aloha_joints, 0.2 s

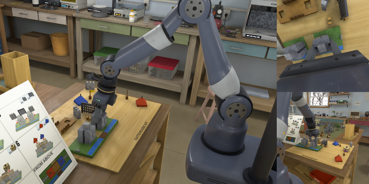R joints -13 36 91 -3 41 12, 534 105 69, 21 1 -98, 6 -100 0, 47. Torso joints 487. Base. Camera 119 879 622, 29 -85 -45, -93 -35 7
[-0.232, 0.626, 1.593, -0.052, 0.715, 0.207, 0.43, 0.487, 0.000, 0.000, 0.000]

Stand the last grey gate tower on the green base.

[-0.232, 0.626, 1.592, -0.052, 0.717, 0.207, 0.56, 0.487, 0.000, 0.000, 0.000]
